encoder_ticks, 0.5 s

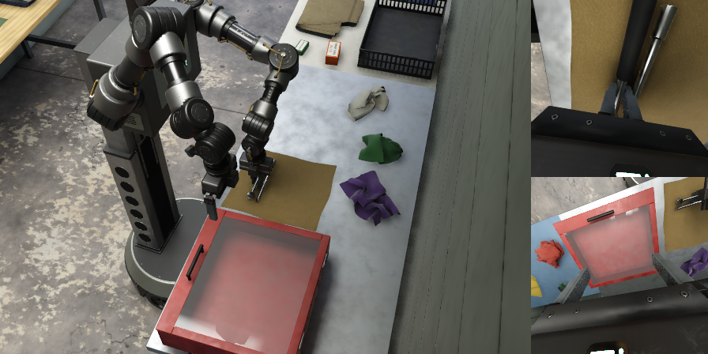R joints 149 -5 140 105 34 48 173, 485 -407 414, 0 0 -100, 0 100 0, 110. L joints 80 -6 -113 90 -68 -10 100, 413 -25 14, 0 0 -100, 100 6 -1, 13. Torso joints 841. Base. Camera 928 -1167 1545, -25 59 -77, 93 36 -3
3749,1995,3645,3244,2436,2590,4012,110,2960,1974,759,3071,1279,1940,3183,13,841,0,0,2048

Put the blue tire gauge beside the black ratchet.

3749,1995,3645,3244,2436,2590,4012,110,2960,1975,759,3072,1280,1938,3182,28,841,0,0,2048
